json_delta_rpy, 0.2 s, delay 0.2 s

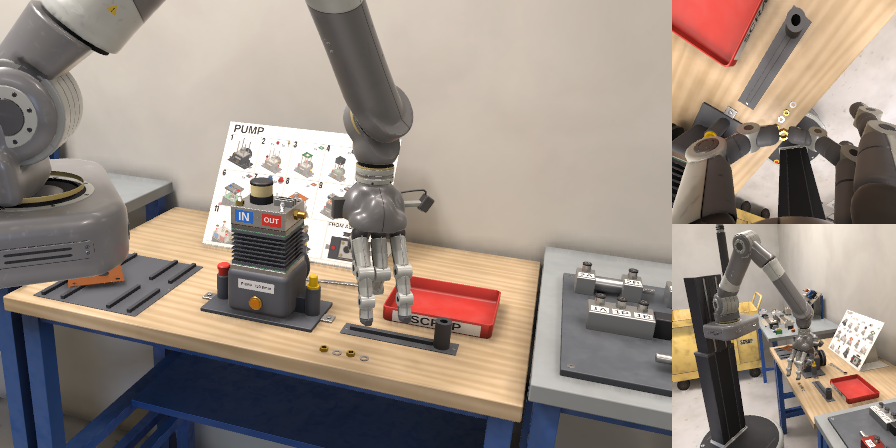R 543 1 901, 0 -1 -100, -19 -98 1, 7, tips 0 -17 157, 30 94 177, 0 13 159, -30 94 176. Base. Camera 46 -879 1354, 42 85 -33, 90 -43 4

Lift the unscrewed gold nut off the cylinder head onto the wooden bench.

{"arm": {"position": {"x": 1.9, "y": -11.2, "z": -38.1}, "rotation": {"roll": -0.2, "pitch": -0.1, "yaw": -2.4}, "grip": 0.00}}
